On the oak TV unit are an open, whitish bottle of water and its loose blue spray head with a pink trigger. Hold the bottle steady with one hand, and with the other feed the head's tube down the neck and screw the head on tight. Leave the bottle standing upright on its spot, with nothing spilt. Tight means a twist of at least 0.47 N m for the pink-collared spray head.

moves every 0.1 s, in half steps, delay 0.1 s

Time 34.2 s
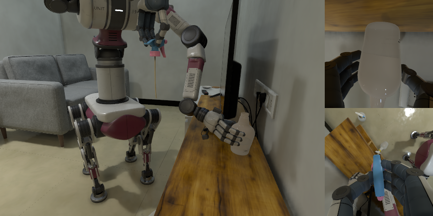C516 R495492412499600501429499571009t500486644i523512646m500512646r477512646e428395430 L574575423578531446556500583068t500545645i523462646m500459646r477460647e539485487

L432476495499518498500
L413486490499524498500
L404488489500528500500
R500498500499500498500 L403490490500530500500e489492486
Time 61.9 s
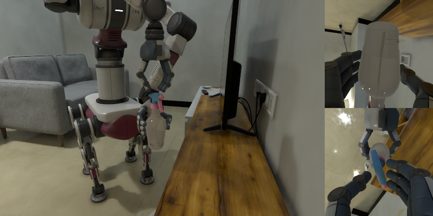C516 R495528412500600501590500543027t500477645i523522647m500522647r477522647e427429413 L494565414515531406599500515065t500542644i523463646m500460647r477462647e522476472

R501532502
R498526501500500500500t500506500i500495500m500494500r500495500
R497514500i500494500
R500506500t500506500i500494500m500494500r500494500
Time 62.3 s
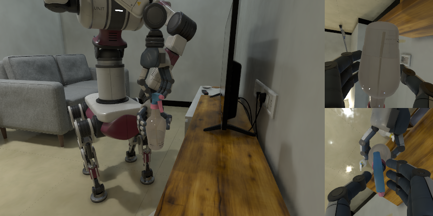C516 R495535412499600501588500547023t500479645i523520647m500519647r477520647e429432413 L494565414515531406599500515065t500542644i523463646m500460647r477462647e522476472

Rt500506500i500494500m500493500r500494500
Rt500506500i500494500m500493500r500494500
Rt500506499i500494499m500493499r500494499
Rt500501499i500494499m500499499r500500499
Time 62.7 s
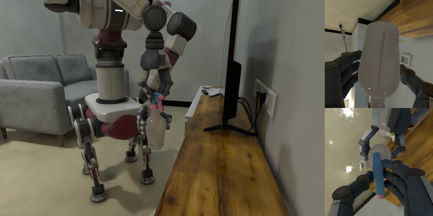C516 R495535412500600501588500547011t500484646i523513647m500513648r477514647e429433413 L494565414515531406599500515065t500542644i523463646m500460647r477462647e521476472

Rt500507498i500497499m500495498r500496499
Rt500516493i500493497m500490496r500491497
Rt500525488i500489495m500485494r500486495
Rt500527486i500487494m500484493r500485494
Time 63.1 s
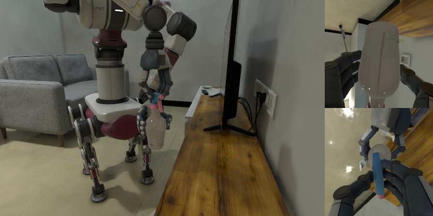C516 R495535412500600501588500547009t500486645i523512647m500512647r477513647e429433413 L494565414515531406599500515064t500542644i523463646m500460647r477462647e521476472

Rt500526486
hold
hold
R500498500500520500500
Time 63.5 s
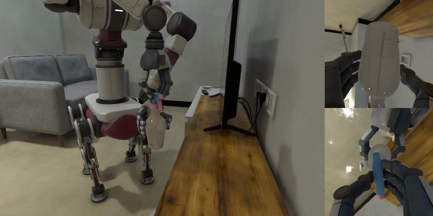C516 R495535412500600501588500547008t500486645i523512647m500512647r477513647e429433413 L494565414515531406599500515064t500542644i523463646m500460647r477462647e522476472

R500498500500540500500
R500498500500548500500
R500500500500550500500e504496502
R500500500501550502500
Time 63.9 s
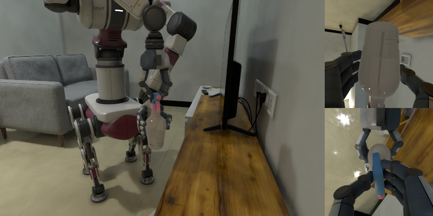C516 R495535412500600501599500517008t500486645i523511646m500512647r477513647e430431414 L494565414514531406599500515064t500542644i523463646m500460647r477462647e522476472

R500500500501550502500
R500498500498548501500
R498498501498550501500
R498498501500550500500
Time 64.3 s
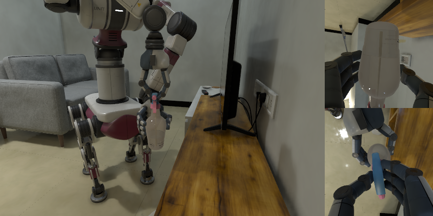C516 R495535412500600501598501481008t500486645i523510646m500512647r477514647e431429415 L494565414514531406599500515065t500542644i523463646m500460647r477462646e522476472

R500500500500550500500r500483493e502496503
R500500500500550500500i500490496
R498500501501548502500
R500498500501538502500i500492497r500480492 L500500500500496500500
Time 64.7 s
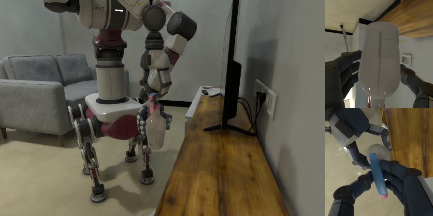C516 R495535412500600501586500450008t500486645i523508646m500512647r477517648e432428416 L494565414513531406599500514065t500542644i523464646m500460646r477462646e522476472

R500498500500528500500
R500500500500496500500i500494497r500478491 L500500500500498500500t500473495m500516497r500514499
hold
hold
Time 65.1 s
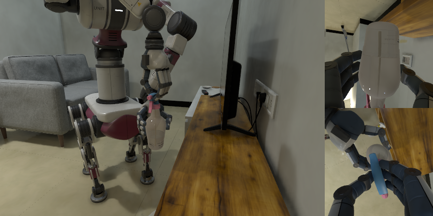C516 R495535412500600501585501448008t500486645i523509646m500512647r477516647e433427417 L494565415512532406599500513064t500542644i523464646m500460646r477462647e522476472

hold
hold
R500500500500480500500t500519490i500494497m500488495r500484494
R500500500500462500500t500507497i500498499m500496498r500495498
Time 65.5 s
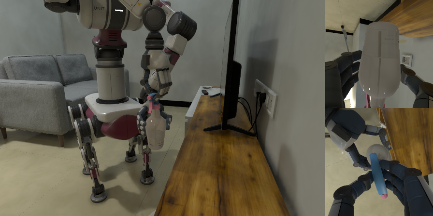C516 R495535412500600501588501452008t500486645i523510646m500512647r477515647e433428416 L494565415513531406599500514064t500543644i523464646m500460646r477462647e522476472

R500498500500470500500t500499500i500500499m500501500r500502500
Rt500498500i500500499m500502500r500504501
Rt500497500i500501500m500503500r500506501
R498496501t500500499i500498500m500501500r500502501
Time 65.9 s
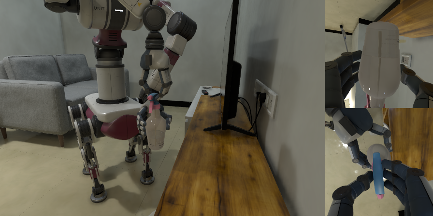C516 R495535412500600501594501465014t500483645i523513646m500515647r477518647e432428416 L494565415514531406599500515064t500543644i523464646m500460646r477462647e522476472

R494480505t500496500i500504500m500506500r500505500
R488460507i500505500m500504500e481470495 L500498500500502500500
R477444516t500489500i500514499m500511500r500511499
R466442525t500482499i500520499m500517499r500517499
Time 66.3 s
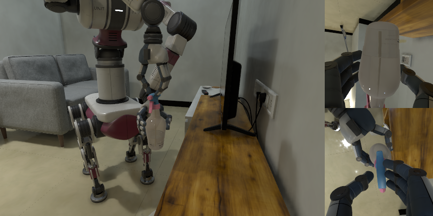C516 R493529414500600500593500464021t500480645i523517647m500519647r477522648e430424416 L494565414513531406599500514064t500543644i523464646m500460646r477462647e522476472

R454452532t500476499i500524500m500523499r500523499
R447466537t500476499i500522500m500523499r500521499 L501498502
R448478534t500483500r500513500 L515500503500494500500
R455482530m500508500e469470499 L535502505500488500500
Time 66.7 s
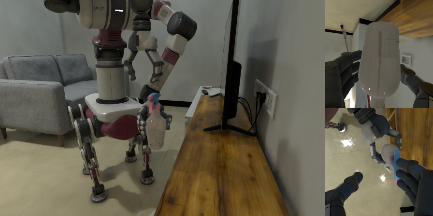C516 R482520421500600500593500464072t500455645i523545647m500545647r477546647e422410417 L495565415515531406599500515064t500543644i523464646m500460646r477462647e522476472

R464486526 L552504507500484500500
R474490518 L563504509500480500500
R485496510 L574504510500476500500
L586504511500474500500
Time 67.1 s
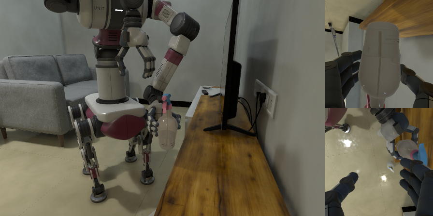C516 R476518425500600500593500464079t500451645i523547646m500548647r477548647e418406417 L509566416528531409596500529064t500543644i523464646m500460646r477462647e526476475

L591506512500472500500e535506521
L597506513500470500500e536508523
L597506513500468500500e532506521
L597504513500468500500e528504519
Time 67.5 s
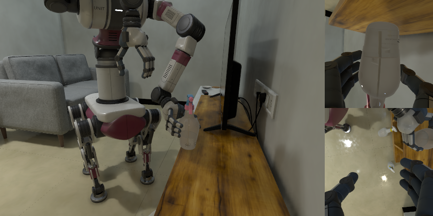C516 R476518425500600501593501464079t500451645i523547646m500548647r477548647e418406417 L526568419544531416589500546064t500543644i523464646m500460646r477462647e532477478

L597504513500468500500e525504519
L598506511500468500500e523506520
L596506511500470500500
R500500500 L591506512500472500500
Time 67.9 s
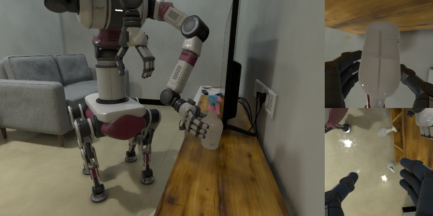C516 R476518425500600501593501464079t500451645i523547646m500548647r477548647e418406417 L550569421564531430574500568064t500543644i523464646m500460646r477462647e539479483

L586504511500472500500
L577504510500474500500
L570506508500478500500
L561508506500482500500
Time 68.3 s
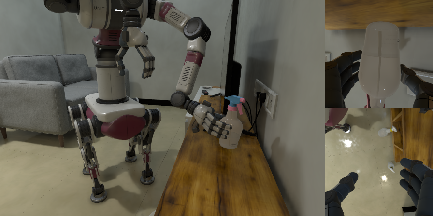C516 R476518425500600501593501464079t500451645i523547646m500548647r477548647e418406417 L567571423576531443560500580064t500543644i523464646m500460646r477462647e541480485

L545516502500486500500
L530526499502492499500
L518532496
L512532496
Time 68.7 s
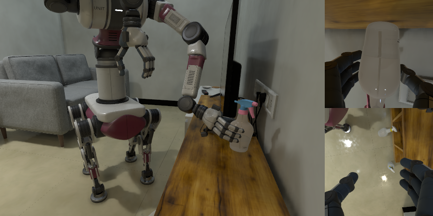C516 R476518425500600501593501464079t500451645i523547646m500548647r477548647e418406417 L575575423580531448554500584064t500543644i523464646m500460646r477462647e539484486

L508526497
L503518498
L502510499
hold
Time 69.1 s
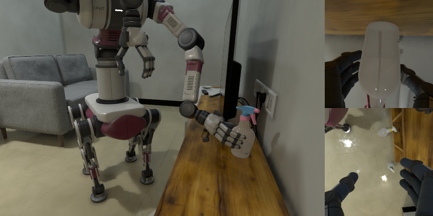C516 R476518425500600501593501464079t500451645i523547646m500548647r477548647e418406417 L576580423580531448554500584064t500543644i523464646m500460646r477462647e534491488

hold
hold
L500502500
L500506500498500501500
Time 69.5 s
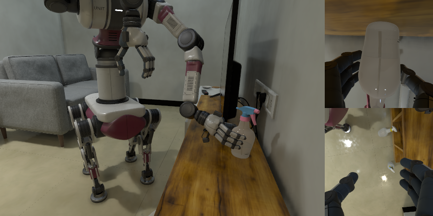C516 R476518425500600501593501464079t500451645i523547646m500548647r477548647e418406417 L576580423580531448555500584064t500543644i523464646m500460646r477462647e534491488

L500510500
L499508498
L498498501
hold
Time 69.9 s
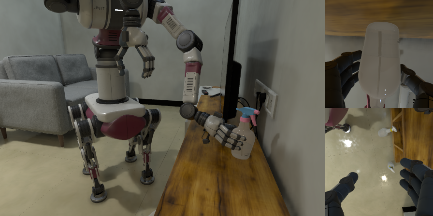C516 R476518425500600501593501464079t500451645i523547646m500548647r477548647e418406417 L576581423580531448554501584064t500543644i523464646m500460646r477462647e533492488

hold
hold
hold
hold
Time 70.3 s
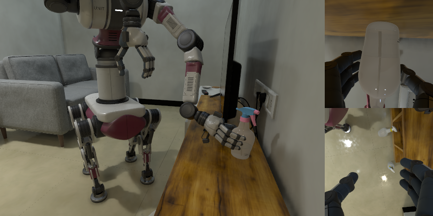C516 R476518425500600501593501464079t500451645i523547646m500548647r477548647e418406417 L576581423579531448555501584064t500543644i523464646m500460646r477462647e534492488

L499500498t500482498i500510499m500510499r500509499
Lt500496500i500502500m500502500r500502500
Lt500501500i500499500m500499500r500499500
L500500500t500502500i500498500m500498500r500498500
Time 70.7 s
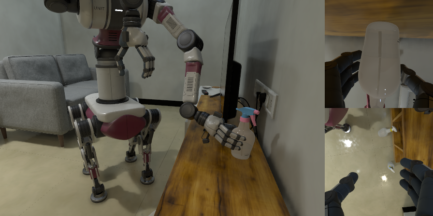C516 R476518425500600501593501464079t500451645i523547646m500548647r477548647e418406417 L576581423580531448555500584067t500544645i523463647m500459646r477461647e534492488

Lt500502500i500497500m500497500r500497500
Lt500504500i500494500m500495500r500494500
Lt500513500i500483499m500486500r500484499
Lt500518500i500482500m500484500r500483499
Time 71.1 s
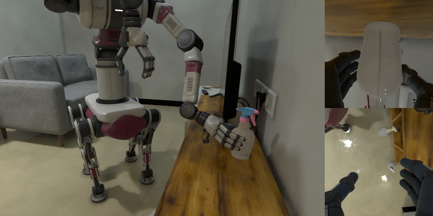C516 R476518425500600501593501464079t500451645i523547646m500548647r477548647e418406417 L576581423580531448555501584076t500548645i523458647m500455646r477456647e534492488

Lt500514500i500487500m500489500r500488499
Lt500505500m500496500
Lt500499500r500499500
hold
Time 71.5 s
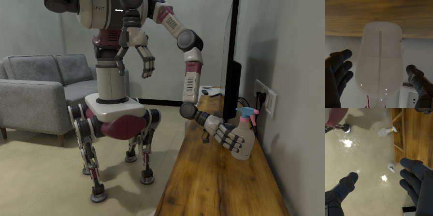C516 R476518425500600501593501464079t500451645i523547646m500548647r477548647e418406417 L576581423580531448555500584101t500561645i523442647m500442647r477442646e534492488

hold
hold
L495498504t500505500i500494500m500495500r500495500
L480492513t500514500i500489501m500490501r500490501
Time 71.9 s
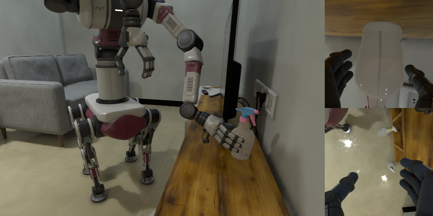C516 R476518425500600501593501464079t500451645i523547646m500548647r477548647e418406417 L576581423579531448555500584102t500561645i523441647m500441647r477441647e534492488

L463484524t500514500i500486500m500486500r500488501
L445476536t500510500i500489499m500489499
L436468541t500505500r500494500
L437462540i500498500m500498500
